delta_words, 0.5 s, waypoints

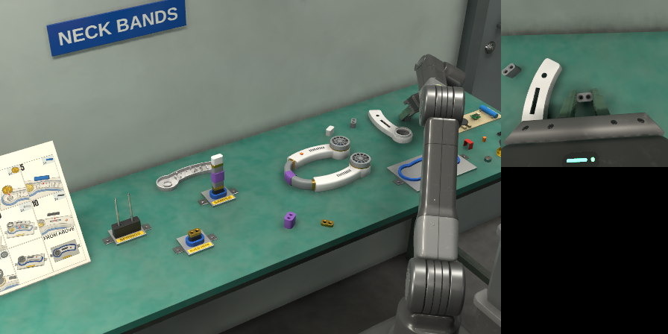R 484 1154 1957, -36 80 48, 81 0 59, 29. Base. Camera 1974, 0 57 82, 100 0 0

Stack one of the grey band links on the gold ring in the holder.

R left 1 near 2 close 29 B500500500
